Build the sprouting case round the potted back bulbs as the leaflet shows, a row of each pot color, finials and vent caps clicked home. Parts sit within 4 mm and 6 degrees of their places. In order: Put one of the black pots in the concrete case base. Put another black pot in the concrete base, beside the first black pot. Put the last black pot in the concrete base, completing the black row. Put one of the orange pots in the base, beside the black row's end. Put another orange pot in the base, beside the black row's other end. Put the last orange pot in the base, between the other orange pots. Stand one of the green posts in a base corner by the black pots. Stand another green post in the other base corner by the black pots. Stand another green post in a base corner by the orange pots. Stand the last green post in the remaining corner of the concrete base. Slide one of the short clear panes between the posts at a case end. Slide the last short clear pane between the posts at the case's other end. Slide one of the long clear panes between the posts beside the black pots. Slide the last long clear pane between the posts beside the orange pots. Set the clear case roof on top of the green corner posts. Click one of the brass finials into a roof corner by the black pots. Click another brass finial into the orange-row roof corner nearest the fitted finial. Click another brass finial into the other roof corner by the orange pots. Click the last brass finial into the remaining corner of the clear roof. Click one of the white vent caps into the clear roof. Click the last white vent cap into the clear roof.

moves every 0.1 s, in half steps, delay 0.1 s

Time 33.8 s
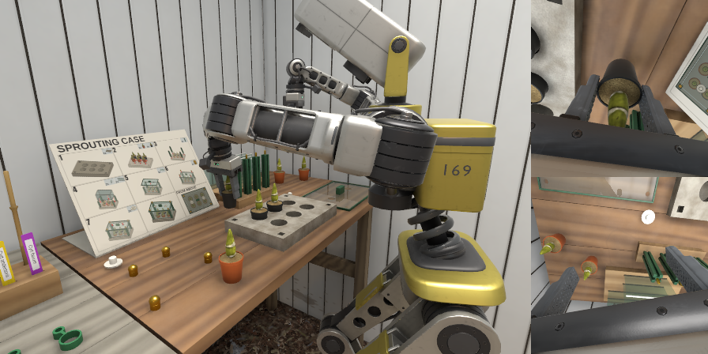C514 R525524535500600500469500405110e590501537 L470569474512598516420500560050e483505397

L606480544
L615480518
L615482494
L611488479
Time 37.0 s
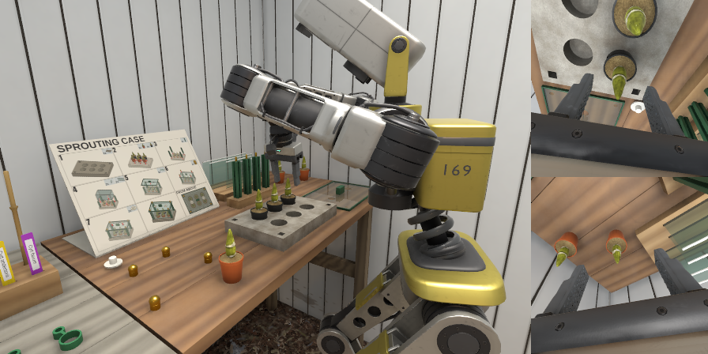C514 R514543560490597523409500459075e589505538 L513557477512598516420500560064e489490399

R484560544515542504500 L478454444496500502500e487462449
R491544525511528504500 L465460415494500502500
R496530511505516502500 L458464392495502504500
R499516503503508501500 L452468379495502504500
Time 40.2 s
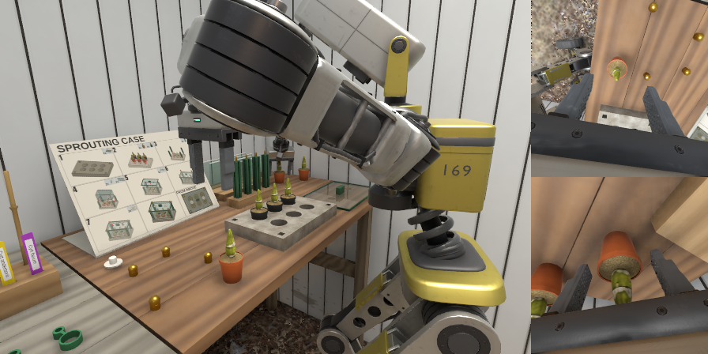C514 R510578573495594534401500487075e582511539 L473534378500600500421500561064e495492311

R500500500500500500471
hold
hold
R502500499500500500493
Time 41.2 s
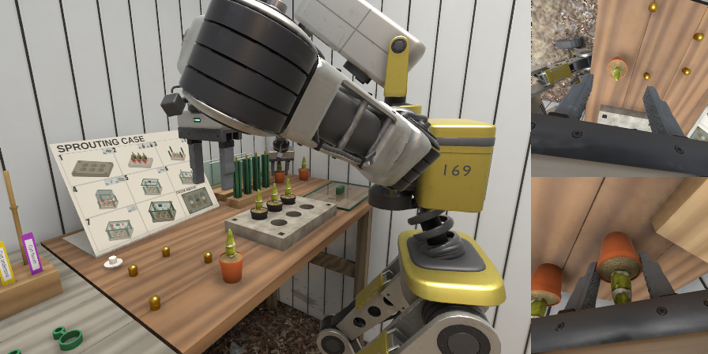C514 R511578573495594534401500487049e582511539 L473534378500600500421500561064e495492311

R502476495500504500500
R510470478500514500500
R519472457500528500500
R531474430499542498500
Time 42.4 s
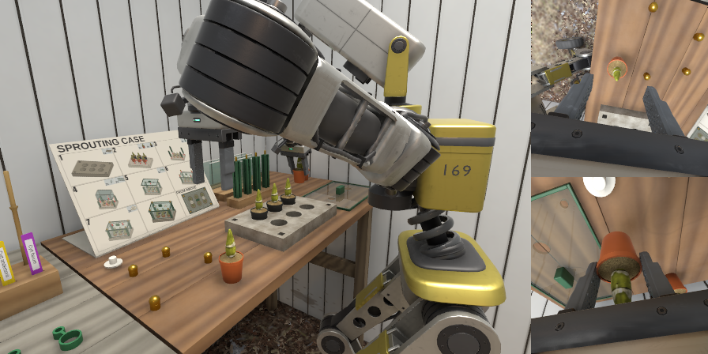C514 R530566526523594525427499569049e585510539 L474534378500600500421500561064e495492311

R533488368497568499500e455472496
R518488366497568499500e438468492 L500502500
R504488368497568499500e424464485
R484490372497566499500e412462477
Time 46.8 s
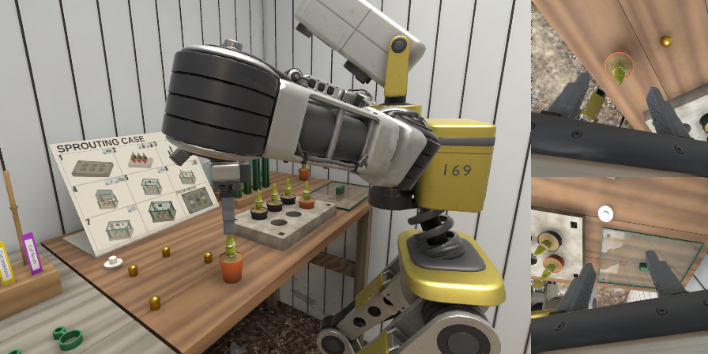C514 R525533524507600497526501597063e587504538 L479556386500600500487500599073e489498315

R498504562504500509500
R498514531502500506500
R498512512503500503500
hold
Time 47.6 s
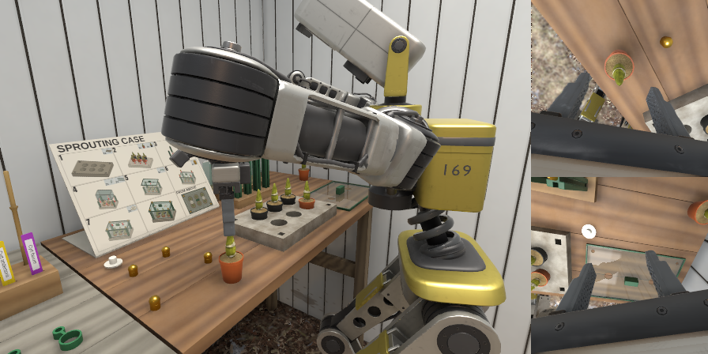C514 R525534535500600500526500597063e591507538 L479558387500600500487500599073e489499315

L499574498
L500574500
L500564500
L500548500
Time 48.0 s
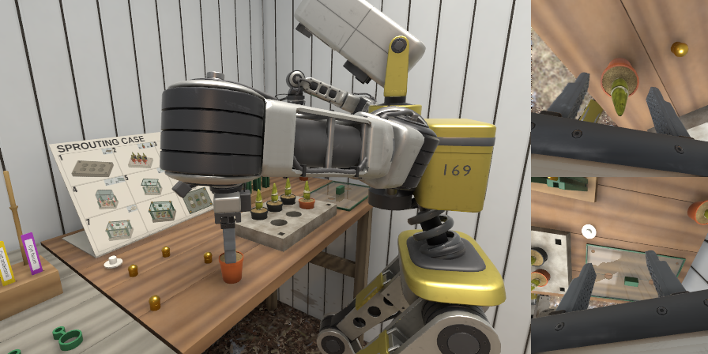C514 R525534535500600500526500597063e591507538 L479573386500600500487500599073e487504315

L500532500
L500516500e498498505
Le500494500
hold
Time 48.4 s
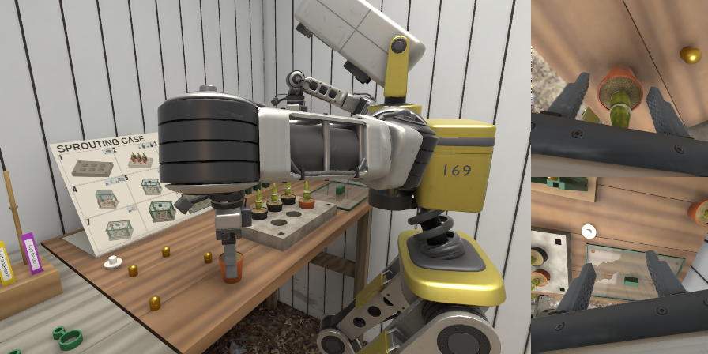C514 R525534535500600500526500597063e591508538 L479579386500600500486500599073e486507316

L502498499498500501473
hold
L501500502500500500500
L500500500502500499494
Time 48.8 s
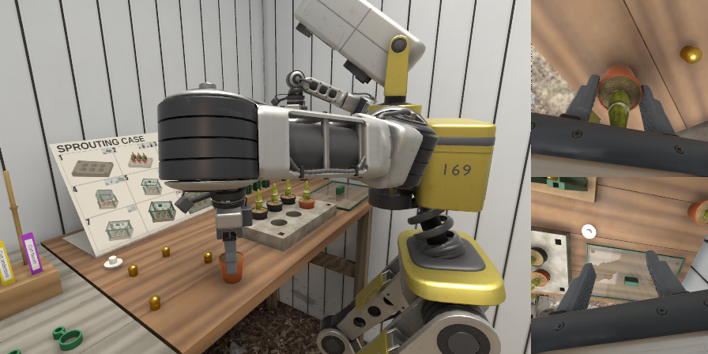C514 R525534535500600500526500597063e591507538 L479579386500600499486501599050e485506317

L500500500
L500500500500500500500
hold
hold
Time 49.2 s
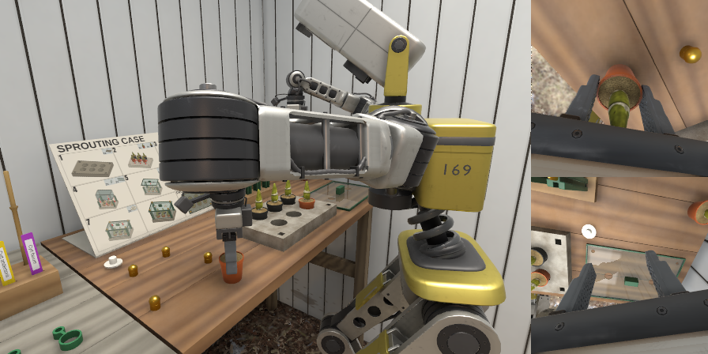C514 R525534535500600500526500597063e591507538 L479579386500600500486500599049e486507316

L500486500
L502472506
L512460528
L527458554
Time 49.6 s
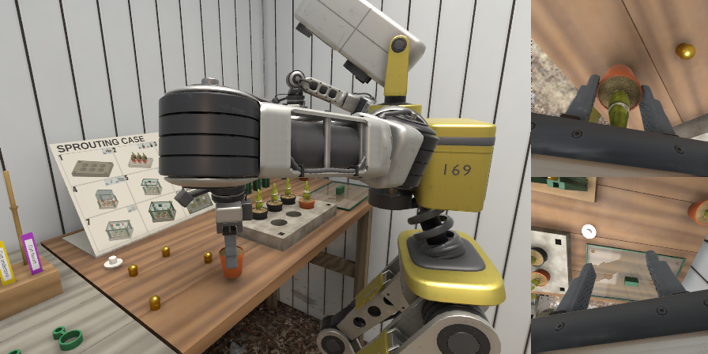C514 R525534535500600500526500597063e591507538 L479575387500600500486500599049e486506316

L543462584
L551470604e457464612
L556476615e463462627
L559478616
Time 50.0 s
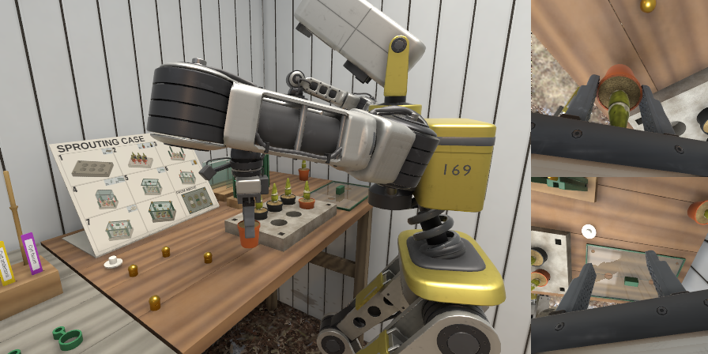C514 R525534535500600500526500597063e591507538 L489567406500600499487501599049e478499333

L559478616
L557482613
L550494596
L539506575
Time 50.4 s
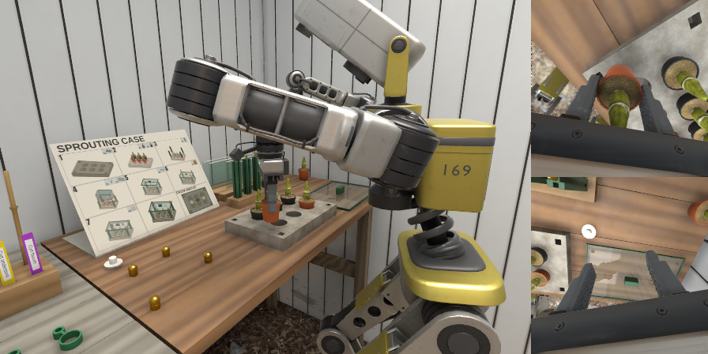C514 R525534535500600500526500597063e591507538 L502563432500600499487501599049e475494367

R500500500 L522518545e507504551
L507524521
L500516504
hold
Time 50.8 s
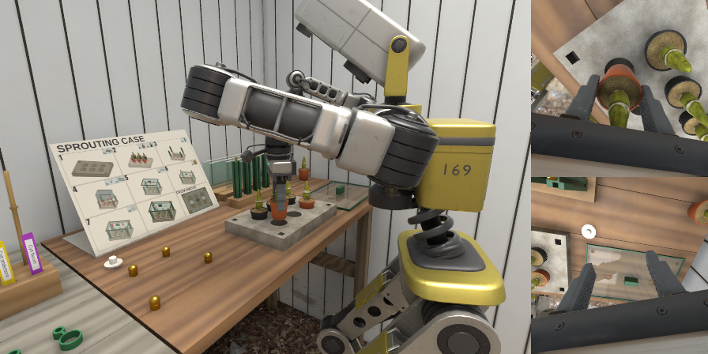C514 R525534535500600500526500597063e591507538 L505567439500600500486500599049e476495375

hold
hold
L497514499
L497526499
L498536501
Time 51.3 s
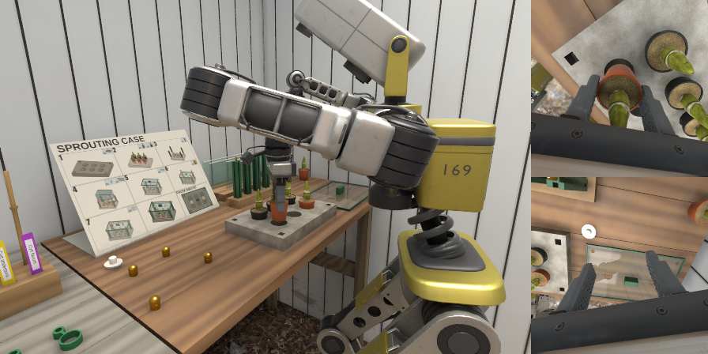C514 R525534535500600500526500597063e591507538 L505568438500600500486500599049e476496375

L500540500
L500532500
L499520498
L500508500
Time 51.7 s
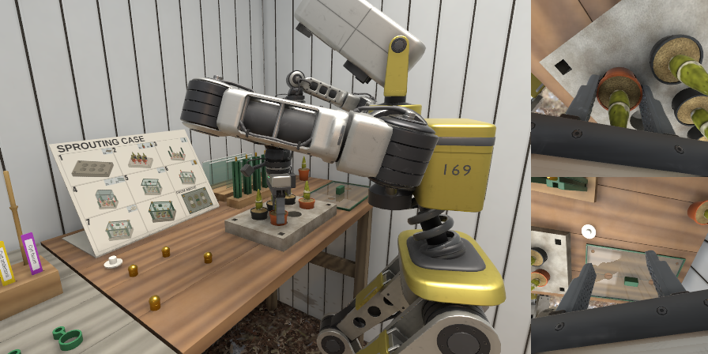C514 R525534535500600500526500597063e591507538 L505576438500600500487500599049e475500376

hold
hold
R501492508500496500500 L500500500500500500515
R506486519500494500500
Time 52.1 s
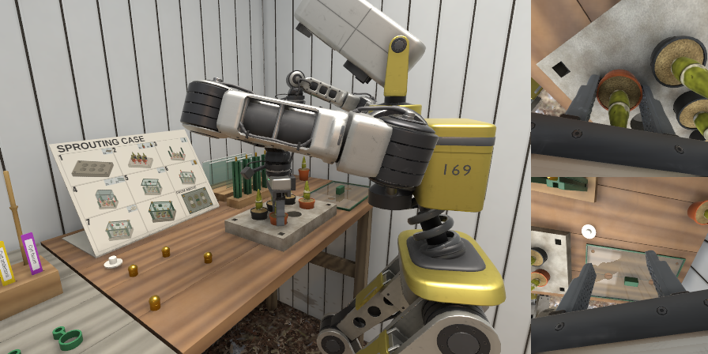C514 R525534535500600500526500597063e591507538 L505577438500600500487500599049e475501376

R513496545500488500500
R523516573500482500500 L500498500
R529536598500478500500 L500486500
R534550609500476500506 L500468500
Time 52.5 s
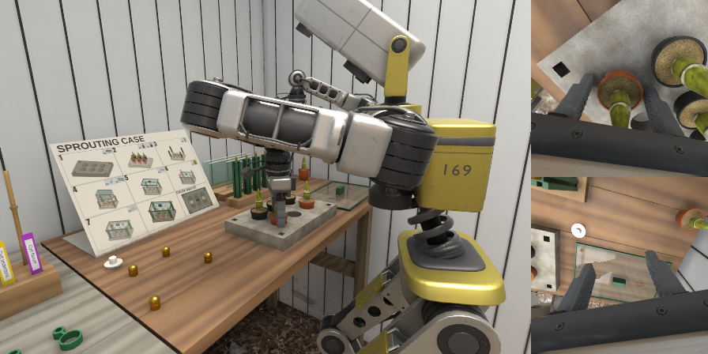C514 R528534544500600500517500599063e593509538 L505577438500600500487500599064e475501376

R536556615500474500500 L500440500
R535556616500474500508 L500418500
R532558606503476501500 L500414500
R527558588503478501500 L497424497
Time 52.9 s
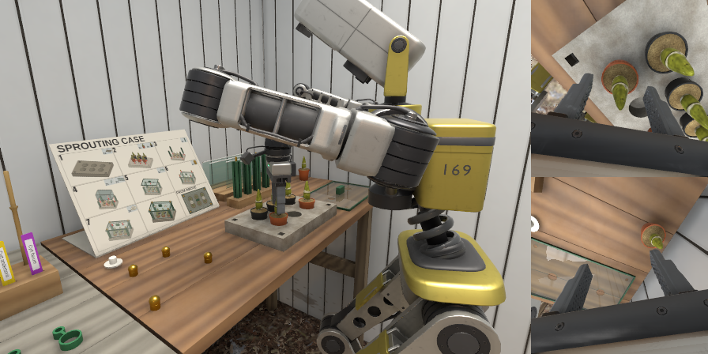C514 R535545568500600499499501600074e596513537 L505565438500600500487500599064e476495374

R516550558502486499500 L489436479e508466468
R506536528502492499500 L477446457
R501518508 L463452429
R501506502 L452456408
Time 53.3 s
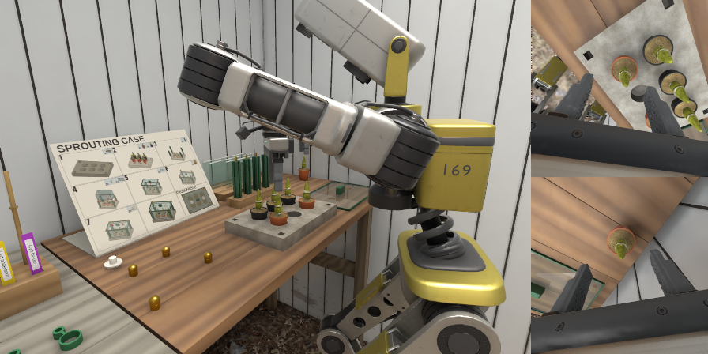C514 R539556581500600499487501599074e594513538 L502551434500600500487500599064e478488366

L447460397
L446462395e518506381
L446464395e527508386
R500500500 L443464394e534516392
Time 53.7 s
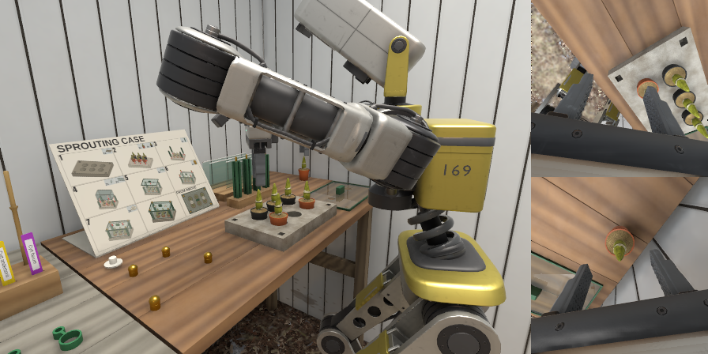C514 R539556582500600500487500599074e595514538 L491541413500600501486499599064e479489342

L443464394e538522401
L444466396e541524413
L451476406e537524430
L460490422e531524445
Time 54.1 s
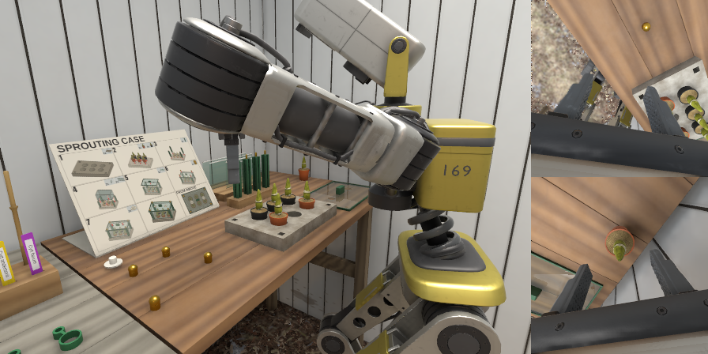C514 R539557582500600500487500599074e595514538 L480534391500600501487499599064e487493320

L472504449e520518465
L484514472
L493512490
hold
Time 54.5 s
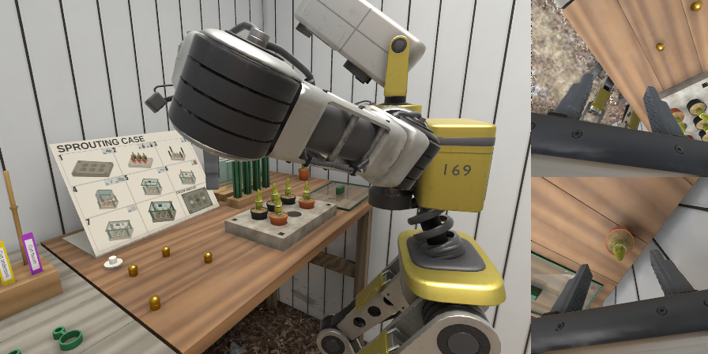C514 R539556582500600500487500599074e595514538 L474533379500600500487500599064e492497311

hold
R500514500
R500530500
R500554500
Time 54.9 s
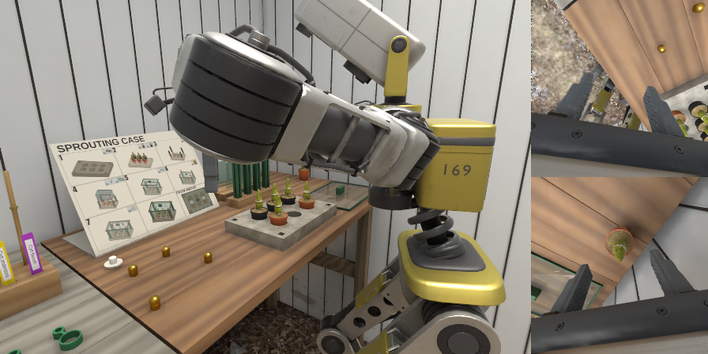C514 R539557582500600500487500599074e595514538 L473534378500600500487500599064e492497311

R500572500
R500574500
R500564500
R500548500
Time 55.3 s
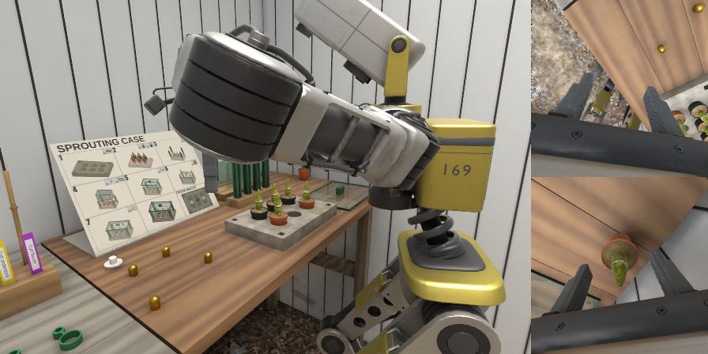C514 R539571582501600500487500599074e596516538 L473534378500600500487500599064e492497311

R500532500
R501516502
hold
hold
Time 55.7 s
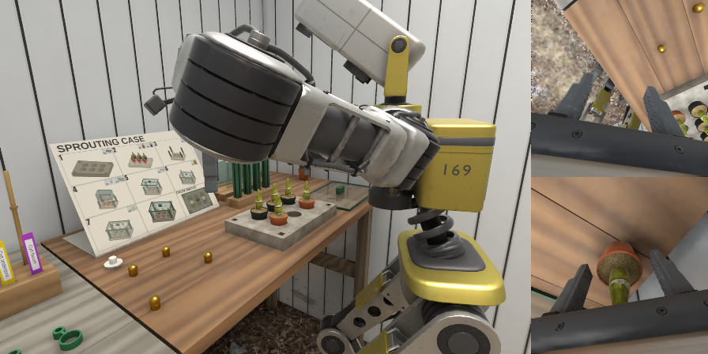C514 R539579582500600500487500599074e595516538 L473534378500600500487500599064e492497311

R500500500500500500472
hold
hold
R500500500500500500493
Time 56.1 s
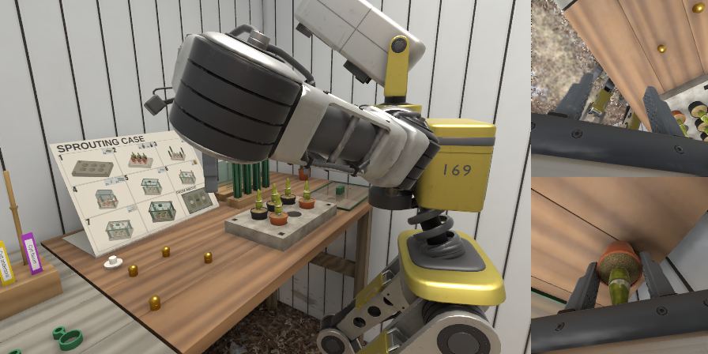C514 R539579582500600500487500599050e595516538 L473534378500600500487500599064e492497311

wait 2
R499486498
R499474494
R496462471
R490456441
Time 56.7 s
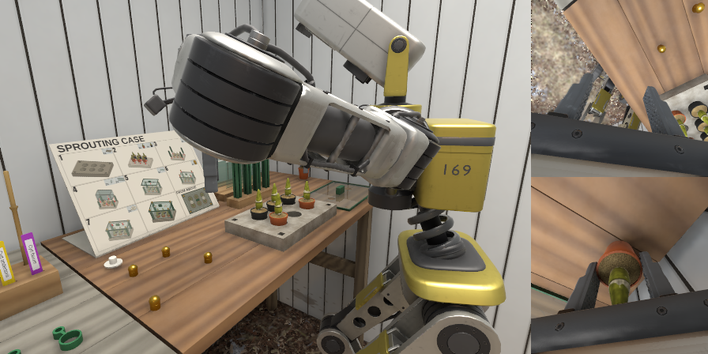C514 R539576581500600500487500599050e596516537 L473534378500600500487500599064e492497311

R483454409
R480456387
R478458377
R478462372
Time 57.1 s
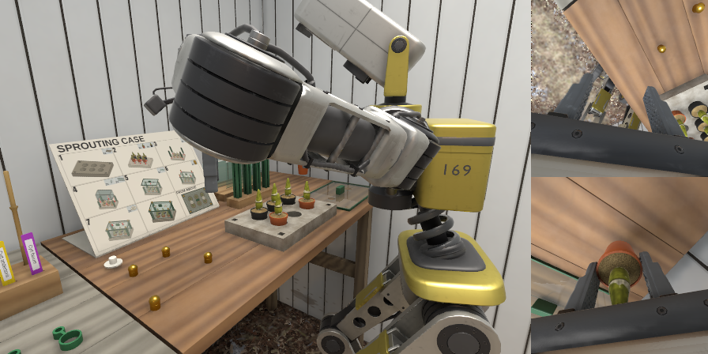C514 R536567564500600501487499599050e602518536 L473534378500600500487500599064e492497311

R477464371
R477466371
R477466371
R477466371
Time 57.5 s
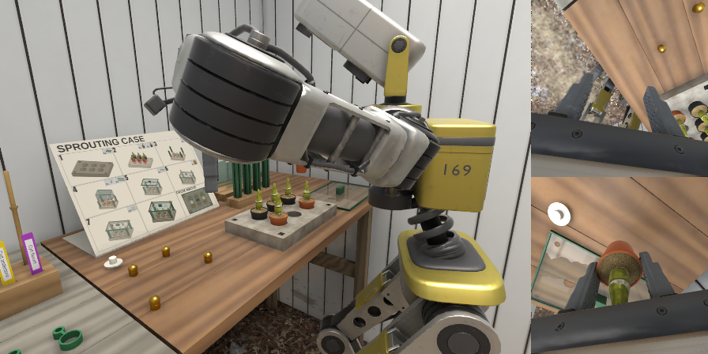C514 R530558533500600501487499599050e600516536 L473534378500600500487500599064e492497311

R477466371e446468510
R477466371e434456509
R477466371e419446504
R477466371e407440496
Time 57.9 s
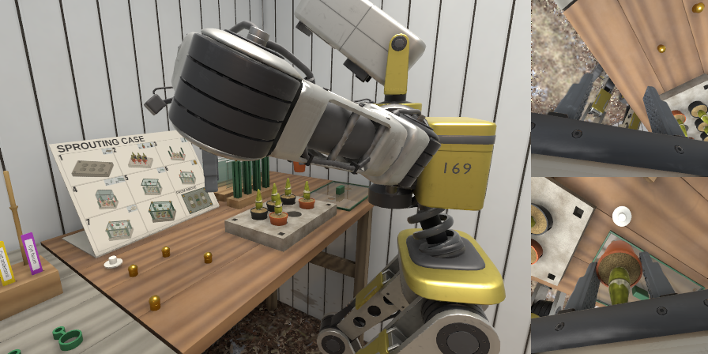C514 R526551506500600501487499599050e586508538 L473534378500600500487500599064e492497311

R476466369e396432486
R476468369e389430474
R476482369e384430458
R477502371 L500502500
